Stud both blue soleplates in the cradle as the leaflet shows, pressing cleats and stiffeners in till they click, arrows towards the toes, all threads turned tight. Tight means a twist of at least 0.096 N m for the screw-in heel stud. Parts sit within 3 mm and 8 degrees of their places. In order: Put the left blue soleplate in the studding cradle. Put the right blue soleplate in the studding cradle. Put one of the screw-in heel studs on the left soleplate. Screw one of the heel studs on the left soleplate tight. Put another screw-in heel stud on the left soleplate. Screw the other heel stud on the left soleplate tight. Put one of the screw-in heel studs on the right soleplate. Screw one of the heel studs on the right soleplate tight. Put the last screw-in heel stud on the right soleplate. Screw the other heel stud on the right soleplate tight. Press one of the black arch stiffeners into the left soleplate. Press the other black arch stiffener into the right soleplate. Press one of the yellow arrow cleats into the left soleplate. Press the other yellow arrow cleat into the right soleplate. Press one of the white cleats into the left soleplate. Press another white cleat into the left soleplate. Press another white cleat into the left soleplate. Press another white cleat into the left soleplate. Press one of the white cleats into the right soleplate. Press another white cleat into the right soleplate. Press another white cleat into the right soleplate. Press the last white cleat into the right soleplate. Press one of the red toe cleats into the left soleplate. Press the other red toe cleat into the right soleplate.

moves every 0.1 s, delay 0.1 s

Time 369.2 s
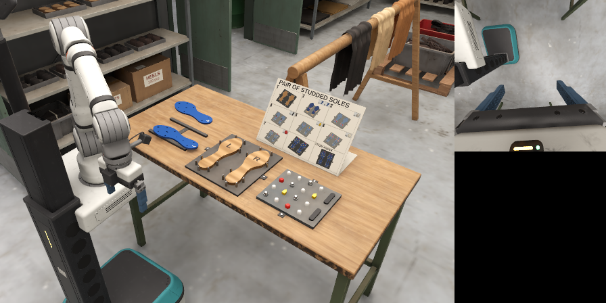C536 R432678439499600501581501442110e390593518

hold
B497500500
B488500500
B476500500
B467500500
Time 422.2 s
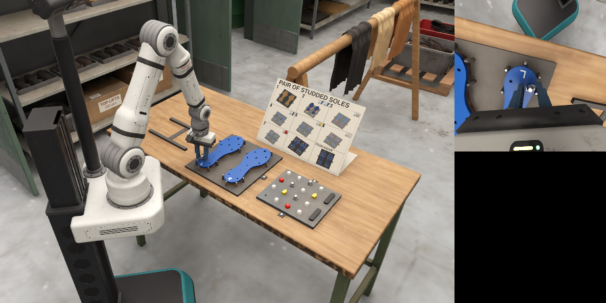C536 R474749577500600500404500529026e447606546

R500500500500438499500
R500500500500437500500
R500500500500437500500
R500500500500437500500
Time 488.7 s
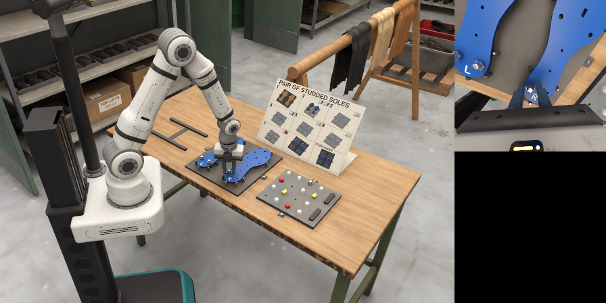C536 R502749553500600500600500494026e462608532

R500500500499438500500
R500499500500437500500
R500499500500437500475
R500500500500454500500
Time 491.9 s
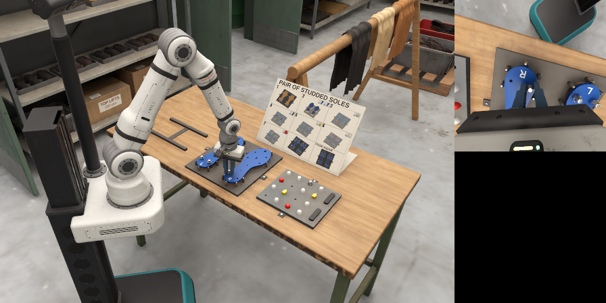C536 R502749553500600500416500554016e462608532

R500500501500522499500
hold
R500500500
R500500499500482500500
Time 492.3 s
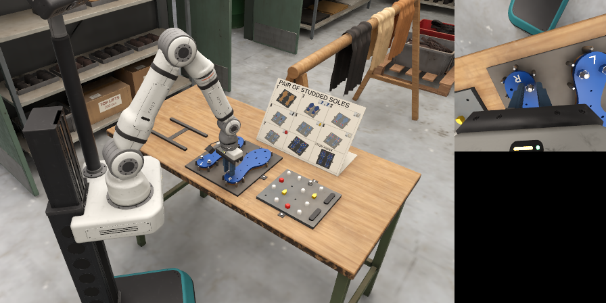C536 R502749553500600500436500577026e462608533

R500500499500459500500
R500500500500442500500
R500500500500438500500
R500500500499437500500
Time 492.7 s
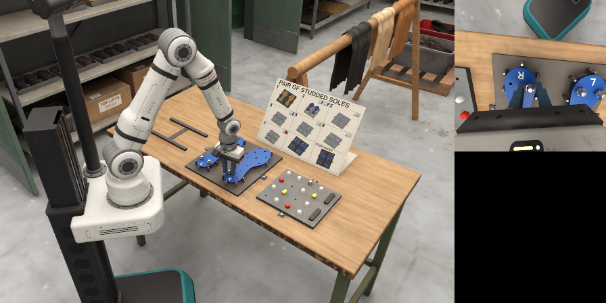C536 R502749553500600500405500530026e462608532

R500500500499437500500
R499499501500437500500
R500499500500437500500
R500500500500437500500
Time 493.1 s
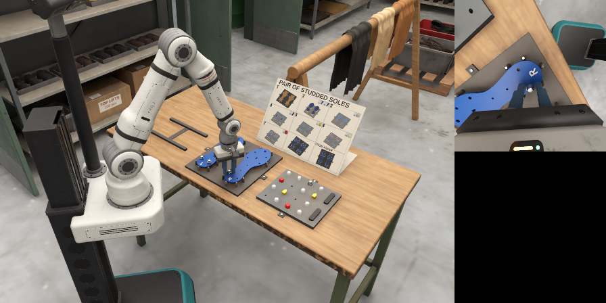C536 R502749553500600500416500446026e462608532

R500500500499437499500
R500500500499437499500
R500500500500437500500
R500500500500437500500
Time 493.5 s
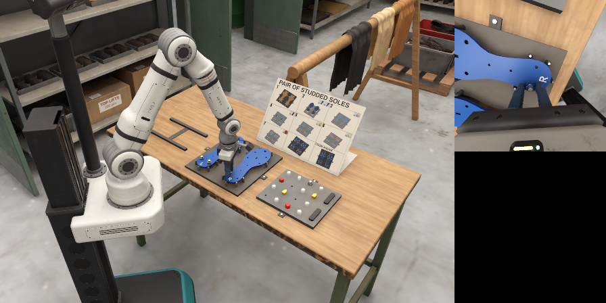C536 R502749553501600500487500401026e462608533

R500500500499437500500
R499499500499437499500
R499500500499437500500
R500500499500438500500
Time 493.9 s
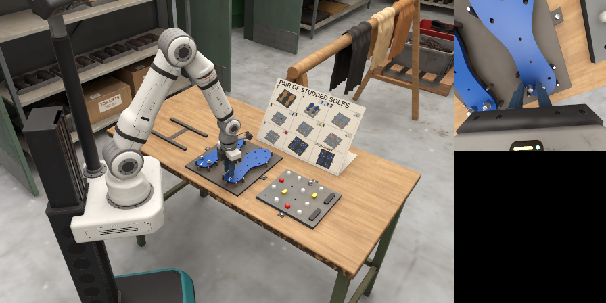C536 R502749553500600500568500427026e462608533

R501500500500438500500
R500500500500437499500
R500500500499437499500
R500500500499437499500
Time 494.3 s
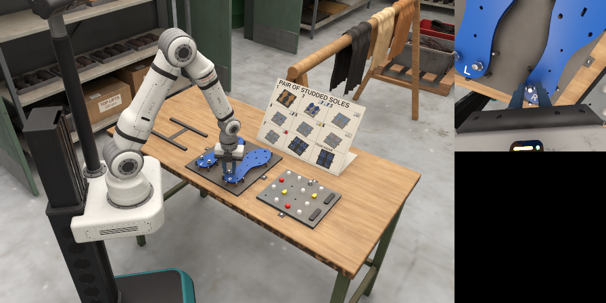C536 R502749553500600501600500504026e462608533

R500499500499437500500
R500500500499437500500
R500500500500438500475
R500500500500454500500
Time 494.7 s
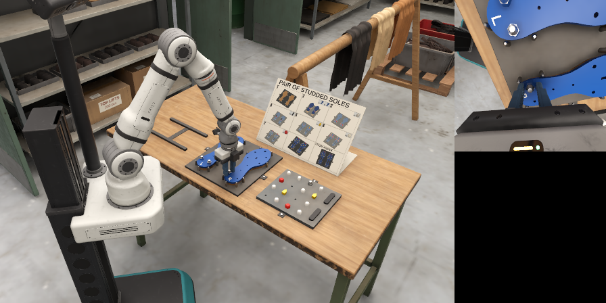C536 R502749553500600500569500572026e462608533

R500499500500478500500
hold
hold
hold
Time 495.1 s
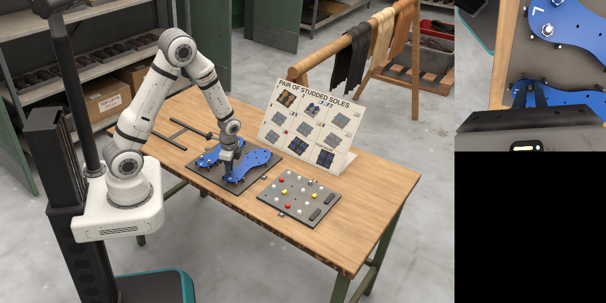C536 R502749553500600500534500594016e462608533

R500500499500524500500
R500499499500548500500
R500499500501562500500
R500499500501563500500
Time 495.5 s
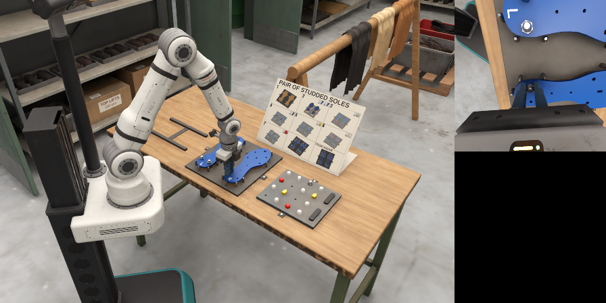C536 R502749553500600500577500564016e462608532

R500500500500563500500
R500500500500563500500
R500499500501563500500
R500499500501563500500
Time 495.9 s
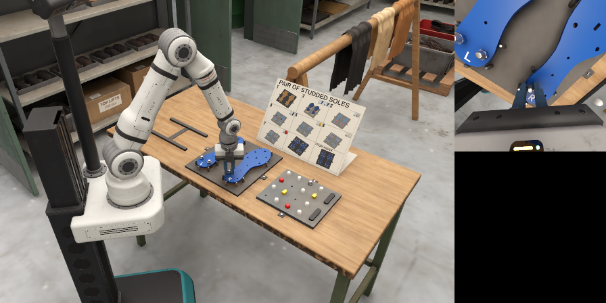C536 R502749553500600500600500493016e462608533

R500499500501563500500
R500500500501563500500
R500500500501563500500
R500500500501563500500
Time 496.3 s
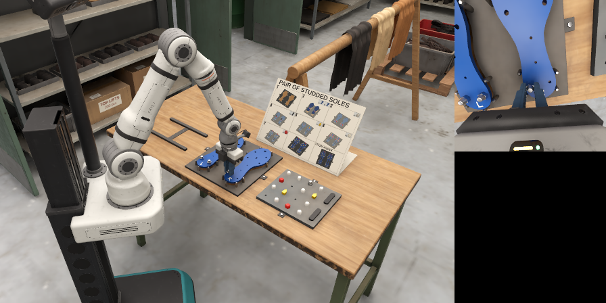C536 R502749553500600500549500413016e462608532

R500499500500563500500
R499499500500563500500
R500500500501563500500
R500500500501563500500
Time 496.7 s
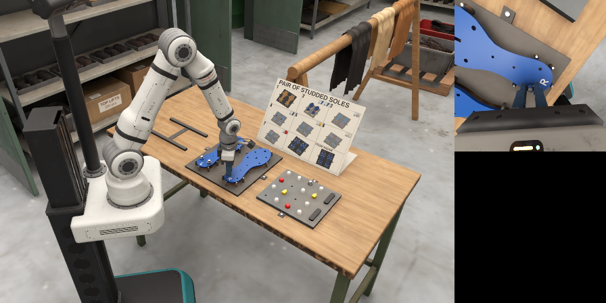C536 R502749553500600500465500406016e462608533

R500500500501563500500
R500500500501563500500
R500499500501563500500
R500499500501563500500
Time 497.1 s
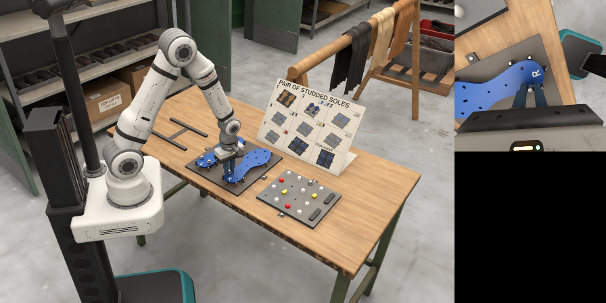C536 R502749553500600500406499467016e463608533

R500500500501563499500
R500500500500563499500
R500499500501563500500
R500499501501559500510
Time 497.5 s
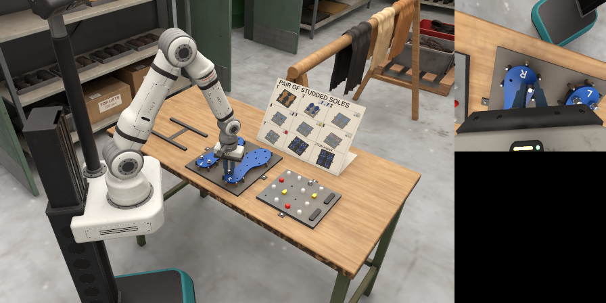C536 R502749553500600500414500551016e463608533

R500499500501538500500
R500500500500516499500
hold
R500500500500496500500
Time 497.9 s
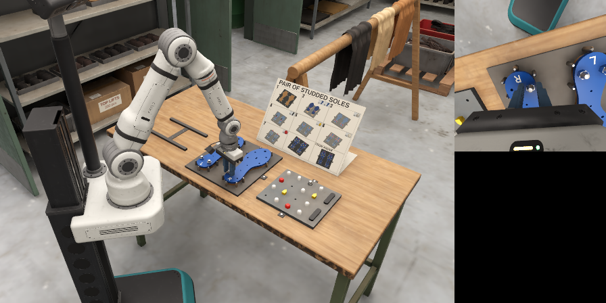C536 R502749553500600500436500577026e462608532

R500500500500475500500
R500500500500453500500
R499500500499440500500
R500499500499438500500
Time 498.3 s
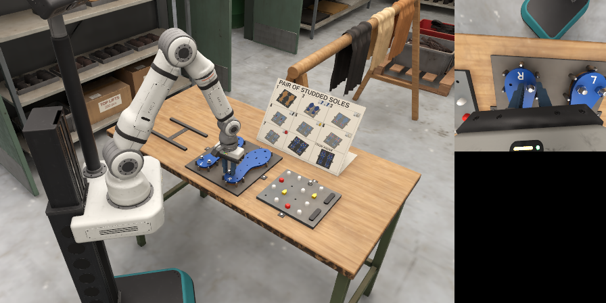C536 R502749553500600500410500544026e463608533

R500499500500437500500
R500500500500437500500
R500500500500437500500
R500500500500437499500
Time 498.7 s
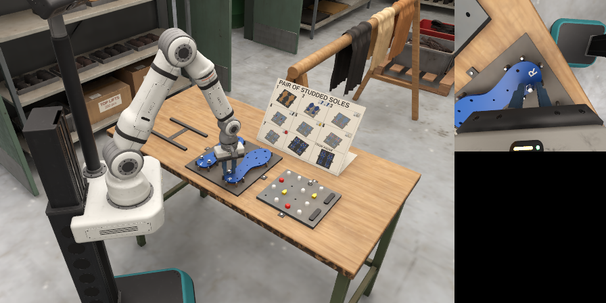C536 R502749553500600500413500450026e463608533

R500500500500437499500
R499500500499437500500
R499500500499437500500
R500500500499437500500
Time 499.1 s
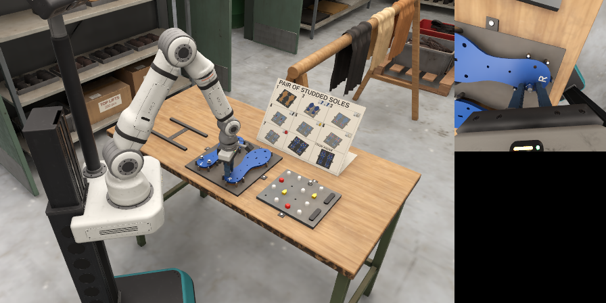C536 R502749553500600500483500401026e462608533

R500499499500437500500
R500499500500437500500
R500500500500437499500
R500500500499437499500
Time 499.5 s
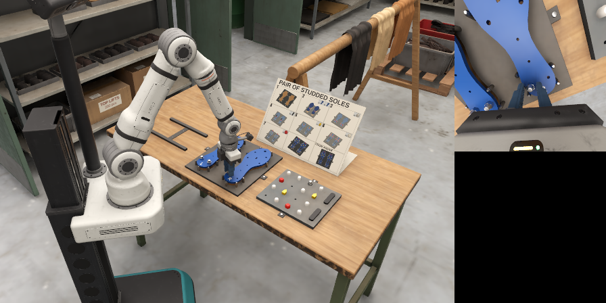C536 R502749553500600501564500424026e462608532

R500500500499437499500
R500500500499437500500
R500500500500437500500
R500500500500437500500
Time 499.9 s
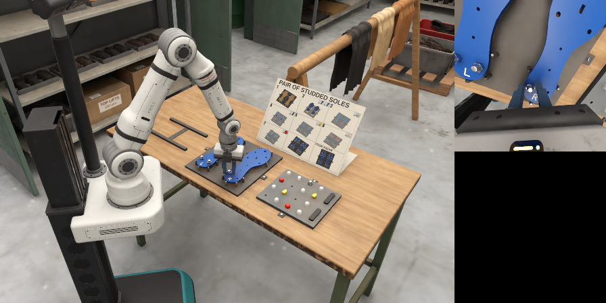C536 R502749553500600500599500490026e462608533

R500499500500438499500
R500500500499437499500
R500500500499437499500
R500500500499441500475
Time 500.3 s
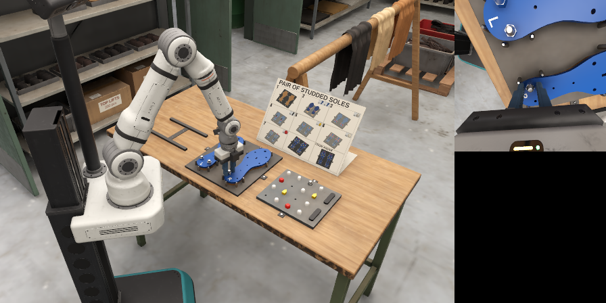C536 R502749553500600500564500577026e462608533

R500499500500462500500
R500500500500484500500
R500500500
R500500500500504500500
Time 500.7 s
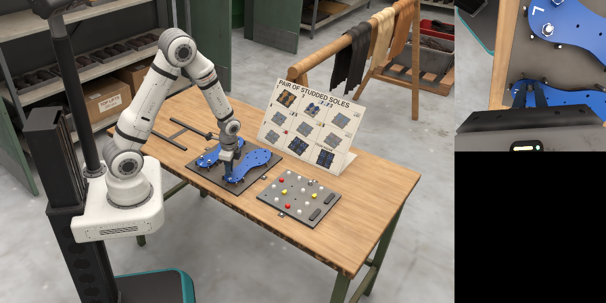C536 R502749553500600500534500594016e462608533

R500500500500524500500
R500500500500547500500
R500500500501560500500
R500500500501563500500
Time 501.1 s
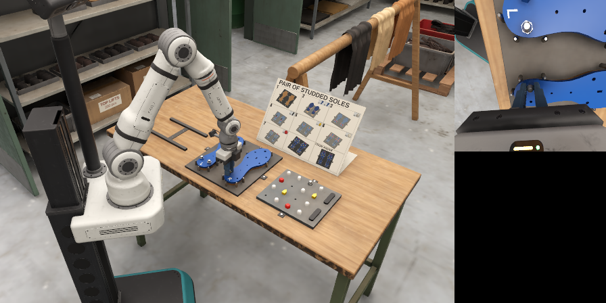C536 R502749553500600500570500572016e462608533

R500500500501563500500
R500500500501563500500
R500500500501563500500
R500500500501563501500
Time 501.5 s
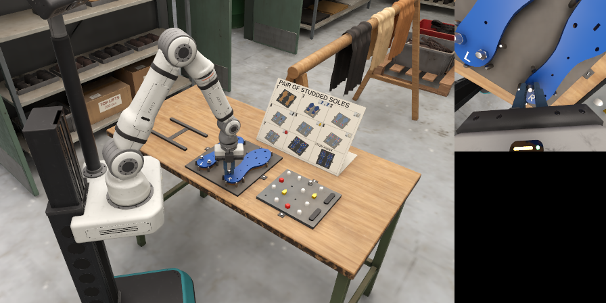C536 R502749553500600500598500482016e462608533

R500500500501563500500
R500500500501563500500
R500500500501563500500
R500500500501563500500
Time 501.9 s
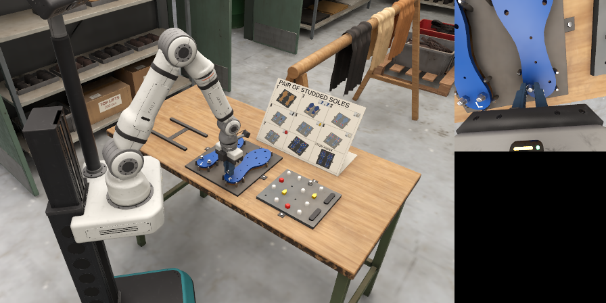C536 R502749553500600500549500413016e462608533

R500500500501563500500
R500500500501563500500
R500500500501563500500
R500500500501563500500
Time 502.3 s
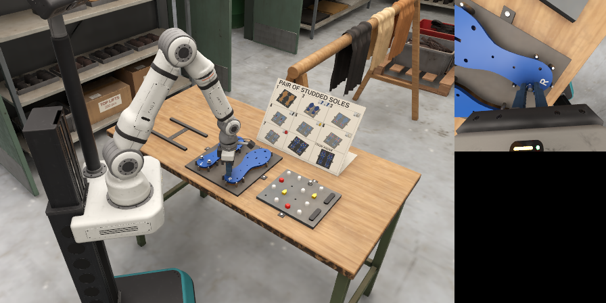C536 R502749553500600499465499406016e462608533

R500500500501563500500
R500500500501563500500
R500500500501563500500
R500500500501563500500
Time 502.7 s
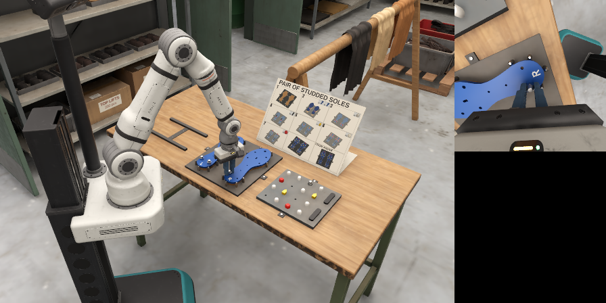C536 R502749553500600499406499467016e463608533

R500500500501563499500
R500500500501563499500
R500500500501563500500
R500500500501559500510
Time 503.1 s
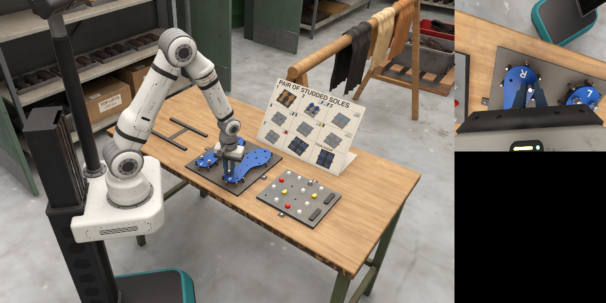C536 R502749553500600500409500541016e463608533

R500500500500538500500
R500500500500516500500
hold
R500500500
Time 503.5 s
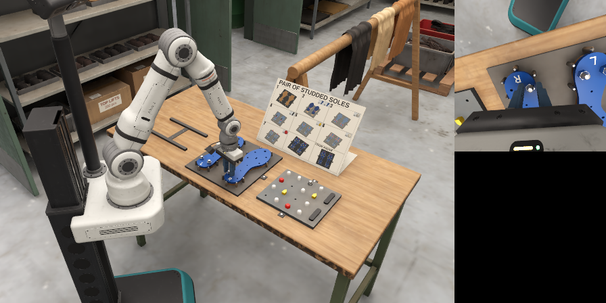C536 R502749553500600500436500577026e463608533

hold
hold
R500500501500477499500
R500499501500453499500
R499499500500440500500
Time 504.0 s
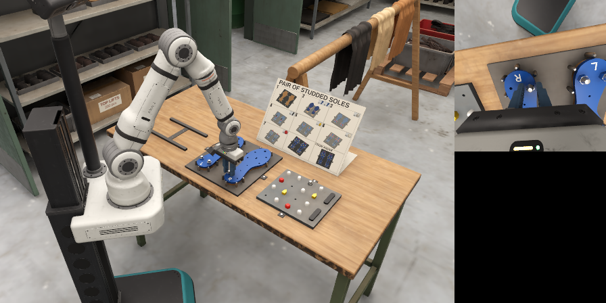C536 R502749553501600500416500555026e462608533

R499500500499440500500
R500500500499440500500
R500500500500439500500
R500500499500439500500
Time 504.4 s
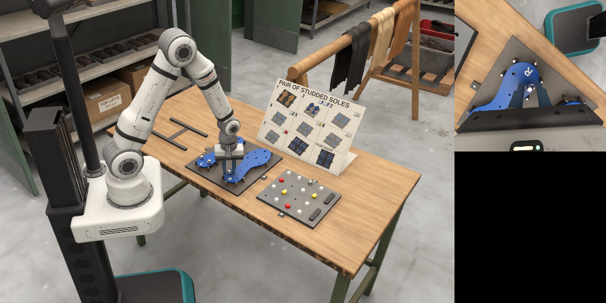C536 R502749553500600500403500474026e462608533

R500500499500440500500
R500500500499440499500
R500500501499440499500
R500500500499440500500
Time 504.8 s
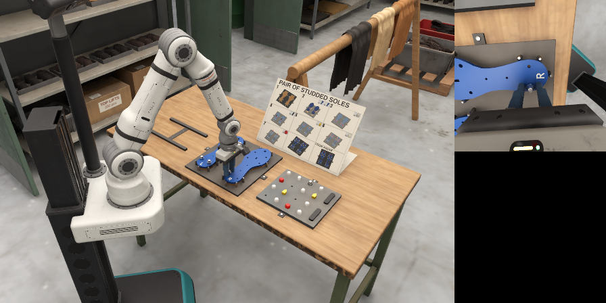C536 R502749553501600500445500416026e463608533

R500499500499440500500
R500499500500439500500
R500500500500439500500
R500500500499440500500
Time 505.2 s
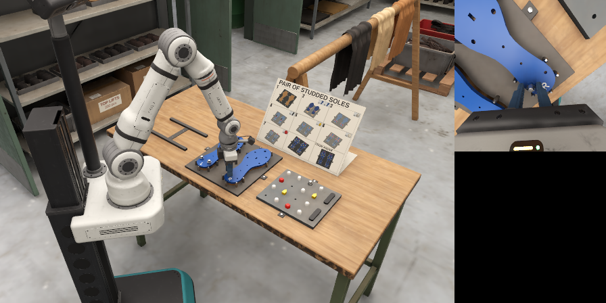C536 R502749553500600500536500407026e462608533

R500500500499440500500
R500500500500440500500
R500500500500439500500
R500500500500439499500
